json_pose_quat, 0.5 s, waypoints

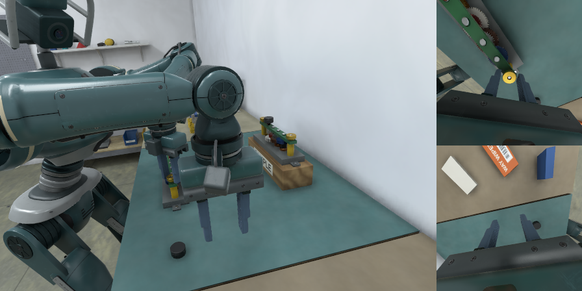R 534 -305 127, 0 0 -100, -93 -37 0, 46. L 354 -72 85, 0 0 -100, 89 -46 0, 34. Base. Camera 593 -595 384, -18 91 -37, 98 16 -8
{"right": {"position": [0.534, -0.305, 0.127], "rotation": [0.000, -0.829, 0.560, -0.001], "gripper": 0.046}, "left": {"position": [0.354, -0.072, 0.085], "rotation": [0.001, 0.854, 0.521, 0.000], "gripper": 0.034}, "base": [0.000, 0.000, 0.000]}

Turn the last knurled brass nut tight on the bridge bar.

{"right": {"position": [0.534, -0.304, 0.127], "rotation": [0.000, -0.829, 0.559, -0.001]}, "left": {"position": [0.355, -0.072, 0.085], "rotation": [0.001, 0.843, 0.538, 0.000], "gripper": 0.024}}
